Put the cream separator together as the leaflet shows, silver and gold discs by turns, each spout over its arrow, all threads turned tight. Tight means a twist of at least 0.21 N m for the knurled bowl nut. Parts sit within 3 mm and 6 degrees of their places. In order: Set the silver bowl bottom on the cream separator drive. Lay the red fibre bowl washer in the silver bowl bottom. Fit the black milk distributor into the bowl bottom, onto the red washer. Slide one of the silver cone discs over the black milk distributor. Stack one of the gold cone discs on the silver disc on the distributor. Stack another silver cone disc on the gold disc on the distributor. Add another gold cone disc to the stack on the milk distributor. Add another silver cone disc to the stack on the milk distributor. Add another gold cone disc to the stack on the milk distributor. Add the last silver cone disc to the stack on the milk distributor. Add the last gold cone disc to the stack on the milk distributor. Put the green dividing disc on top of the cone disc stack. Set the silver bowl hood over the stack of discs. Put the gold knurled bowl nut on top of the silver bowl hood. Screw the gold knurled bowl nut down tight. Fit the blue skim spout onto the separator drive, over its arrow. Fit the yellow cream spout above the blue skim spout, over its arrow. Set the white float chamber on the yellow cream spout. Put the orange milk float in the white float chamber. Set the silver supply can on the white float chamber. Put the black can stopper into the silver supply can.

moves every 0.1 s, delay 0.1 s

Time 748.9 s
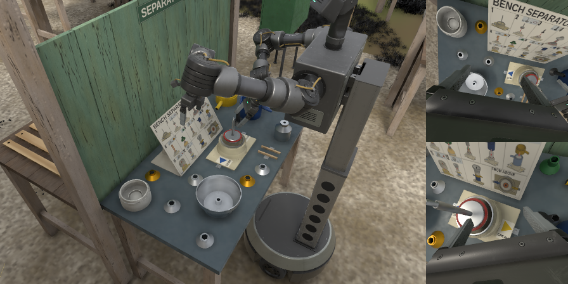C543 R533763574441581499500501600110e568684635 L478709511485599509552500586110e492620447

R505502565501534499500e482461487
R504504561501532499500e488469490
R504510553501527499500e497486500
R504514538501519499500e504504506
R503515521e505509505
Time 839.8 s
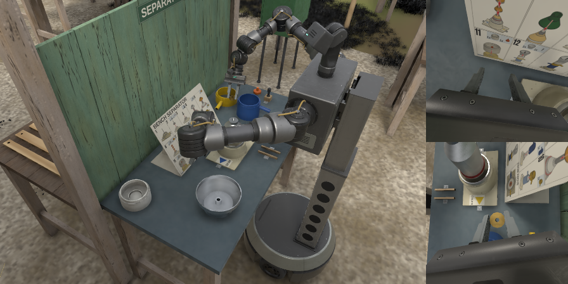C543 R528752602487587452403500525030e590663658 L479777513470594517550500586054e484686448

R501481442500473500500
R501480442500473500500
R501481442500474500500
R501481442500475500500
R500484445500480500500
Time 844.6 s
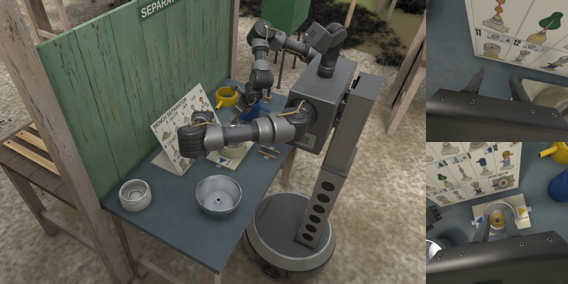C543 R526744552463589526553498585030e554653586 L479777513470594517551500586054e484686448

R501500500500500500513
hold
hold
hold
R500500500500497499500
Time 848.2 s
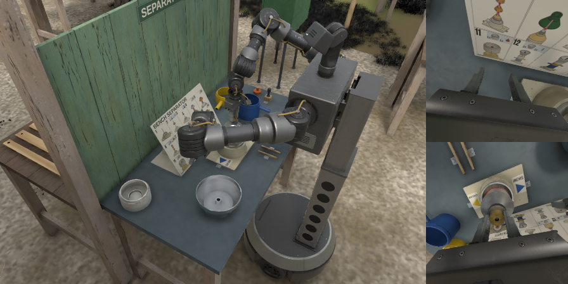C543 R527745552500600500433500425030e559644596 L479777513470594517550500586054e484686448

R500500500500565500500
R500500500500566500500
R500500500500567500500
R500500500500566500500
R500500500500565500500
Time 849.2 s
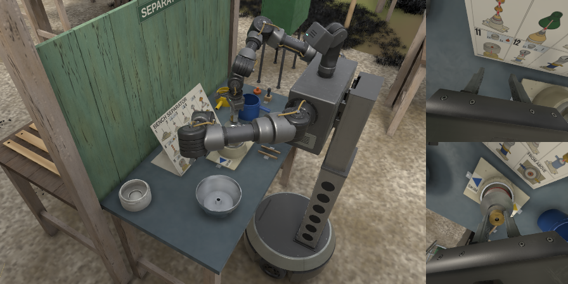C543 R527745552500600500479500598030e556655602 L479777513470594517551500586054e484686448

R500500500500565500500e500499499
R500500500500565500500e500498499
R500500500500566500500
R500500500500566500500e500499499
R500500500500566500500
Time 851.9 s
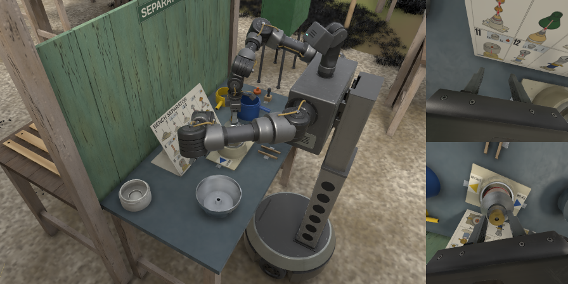C543 R527746551500600500515500401043e555657602 L479777513470594517550500586054e484686448

R501499500500435500500
R501500500500435500500e505485494
R500500500500435500500
R500500500500434500500
R500499500500433500500e505485492
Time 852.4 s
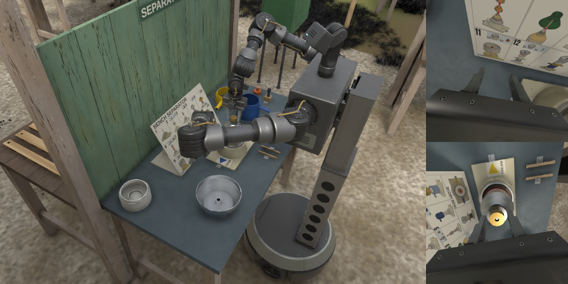C543 R527746551500600500595500468043e557650600 L479777513470594517550500586054e484686448

R500499500500434500500
R500500500500435500500
R500500500500434500500e506486490
R500500501500434500500
R500499500500435500500
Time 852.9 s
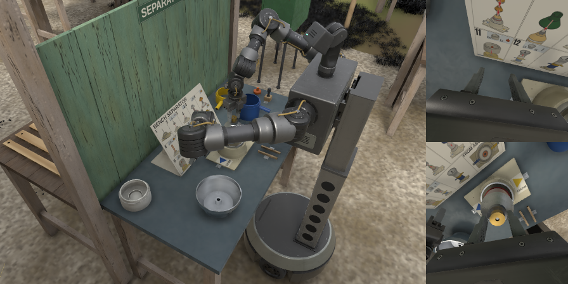C543 R527746551500600500571500571043e559644595 L479777513470594517550500586054e484686448

R501500500500435500500e503493495
R501500500499434500500
R500500501499434500500e501499501
R500499500500435500500e500500500
R500500500500434500500e499502501
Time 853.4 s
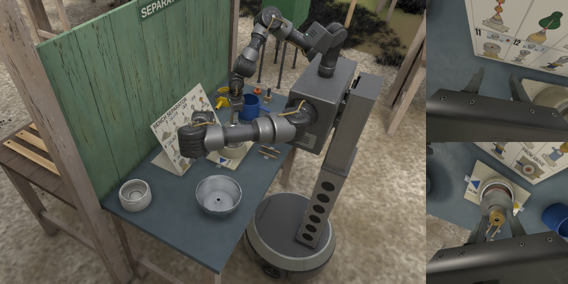C543 R527746552500600500468500595043e561640592 L479777513470594517550500586054e484686448

R500500500500435500500e499501501
R500500500500434500500e500500500
R500500500500435501500e501499500
R500500500500434500500e501498499
R500500500500434500500e500501501
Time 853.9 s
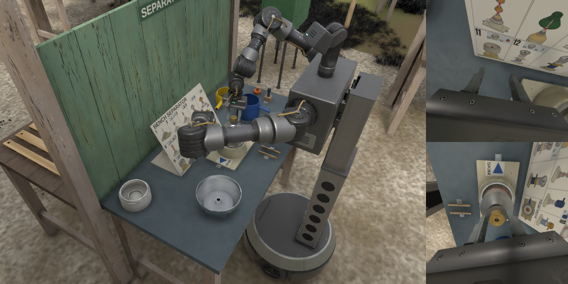C543 R527746551500600500401500515043e561640592 L479777513470594517550500586054e484686448

R500499500500434500500e500500500
R500500500500435500500e500501502
R500500501500437500500
R501500500500457500500
R501500500500479500500
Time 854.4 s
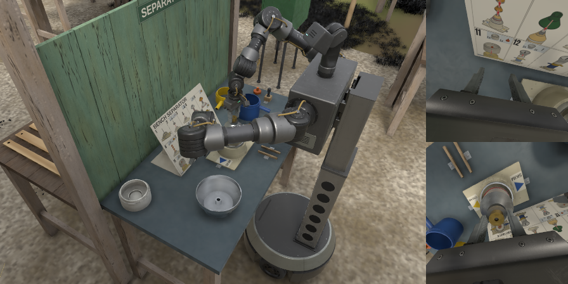C543 R527746552500600500440500420043e561640592 L479777513470594517551500586054e484686448

hold
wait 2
R500500500500500500460
R500499500500500500460
R500499500500500500460
hold
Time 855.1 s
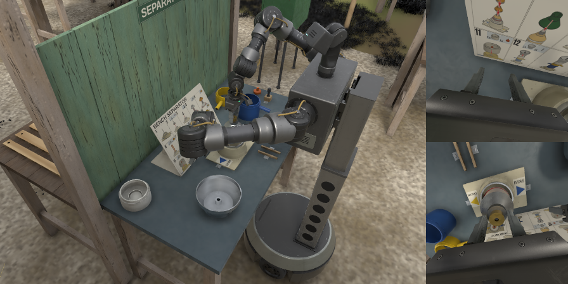C543 R527746551500600500448500415043e562639591 L479777513470594517550500586054e484686448

R500500500500500500469
hold
R500500500500511500500
R500500500500534500500
R500500500500555500500
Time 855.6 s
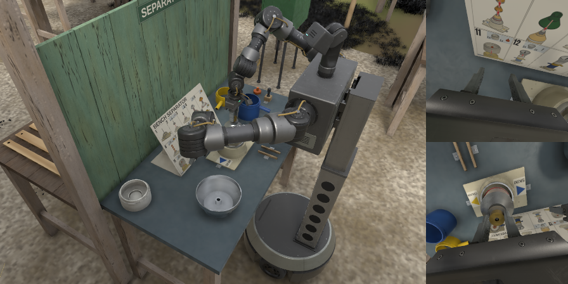C543 R527745552500600500445500417030e562639592 L479777513470594517550500586054e484686448

R500500500500565500500
R500500500500566500500
R500500500500566500500
R500500500500565500500
R500500500500566500500
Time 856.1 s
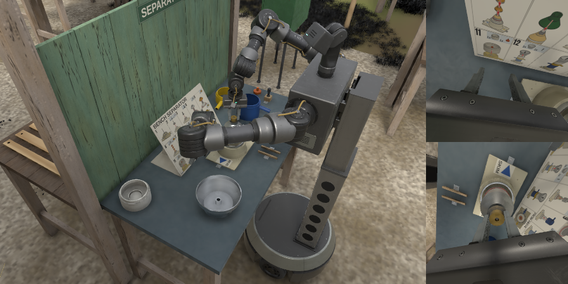C543 R527746552500600500400500503030e559646597 L479777513470594517551500586054e484686448

R500500500500566500500
R500500500500566500500e496512506
R500500500500566500500
R500500500500566500500
R500500500500566500500
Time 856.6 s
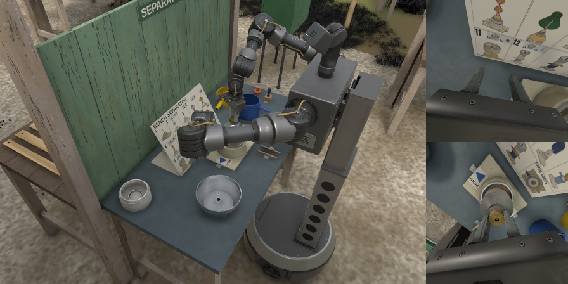C543 R527746552500600500458500591030e557652601 L479777513470594517550500586054e484686448

R500500500500565500500e498505500
R500500500500565500500e499502499
R500500500500566500500e500499499
R500500500500565500500e500500500
R500500500500565500500e500500500
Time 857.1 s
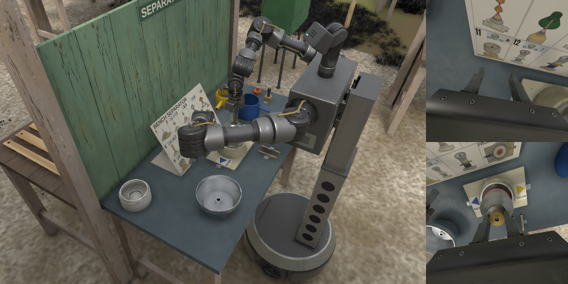C543 R527746551500600500563500578030e555656602 L479777513470594517550500586054e484686448

R500500500500566500500e500500500
R500500500500566500500e500500500
R500500500500565500500e501497499
R500500500500566500500
R500500500500566500500e500500500
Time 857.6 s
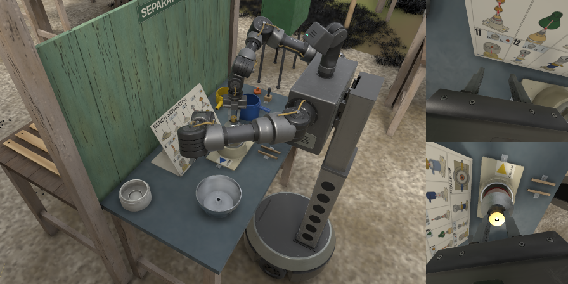C543 R527746551500600500598500479030e556656602 L479777513470594517550500586054e484686448

R500500500500566500500e500501501
R500500500500565500500
R500500500500565500500e499503501
R500500500500555500500e500499500
R500500500500531500500
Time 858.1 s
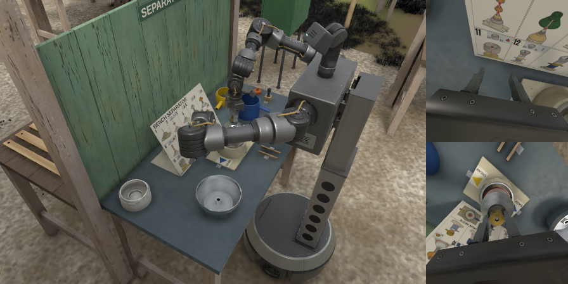C543 R527746552500600500525500403030e555657603 L479777513470594517551500586054e484686448

hold
R500500500500502500500
hold
hold
R500500500500500500513
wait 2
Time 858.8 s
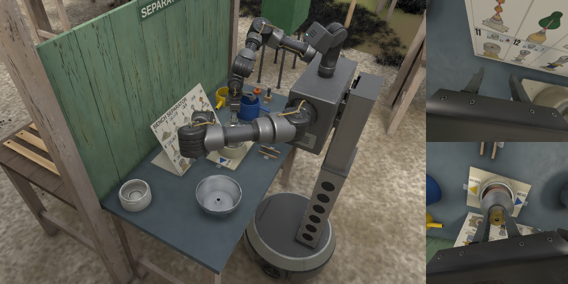C543 R527746552500600500497500400030e555657602 L479777513470594517550500586054e484686448

hold
R500500500500497500500
R500500500500478500500
R501500500500454500500e503489496
R501500500500438500500
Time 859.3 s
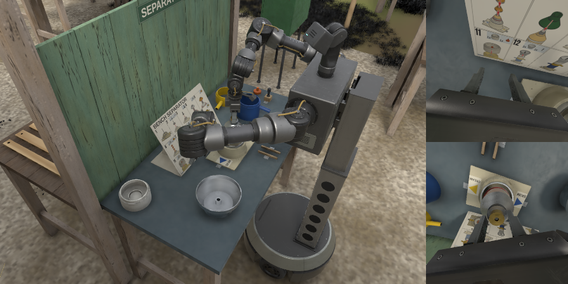C543 R527746551500600500506500400043e555657602 L479777513470594517550500586054e484686448

R500500500500435500500
R500499500500434500500e505485493
R500499500500434500500
R500500500500435500500
R501500500500435500500e505486492
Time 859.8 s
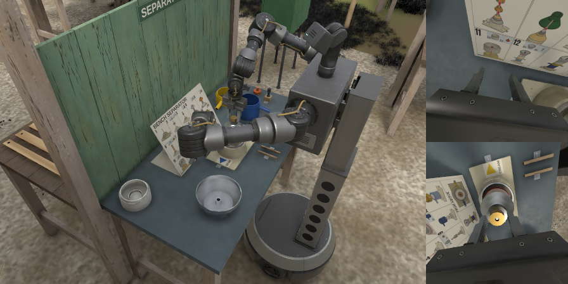C543 R527746551500600500591500458043e557649599 L479777513470594517550500586054e484686448

R500500500500434500500
R500499501500434500500e507483490
R500500500500435500500
R500500500500435500500
R500500500500434500500e503493495
